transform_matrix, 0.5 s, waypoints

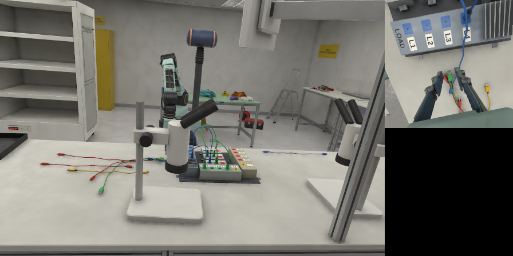R 563 -82 75, -1 0 -100, 100 9 -1, 36. Base. Camera 1801 -111 606, -94 12 -31, 10 99 8
matrix: -0.094 0.996 -0.009 0.563 0.996 0.094 -0.002 -0.082 -0.001 -0.009 -1.000 0.075; gripper: 0.036
base: 0.000 0.000 0.000

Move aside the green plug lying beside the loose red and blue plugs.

matrix: -0.086 0.996 -0.009 0.561 0.996 0.086 -0.003 -0.083 -0.002 -0.010 -1.000 0.065
